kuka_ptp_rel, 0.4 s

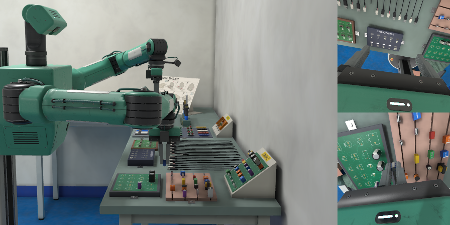R joints 91 24 -95 107 89 -86 -6, 513 -33 95, 0 0 -100, 100 -3 0, 11. L joints 112 59 -89 116 -71 102 -120, 482 282 292, 0 0 -100, 0 -100 0, 110. Torso joints 570. Camera 486 -1586 503, 3 99 -15, 100 -2 1

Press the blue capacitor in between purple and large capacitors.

R: PTP_REL {A1 -0.45, A2 7.56, A3 -1.58, A4 13.96, A5 -2.23, A6 0.97, A7 6.52}
R: GRIP(0.0)
L: PTP_REL {A1 0.12, A2 -0.08, A3 0.06, A4 -0.26, A5 0.14, A6 0.18, A7 -0.13}
SET_torso({t1 -2.1})
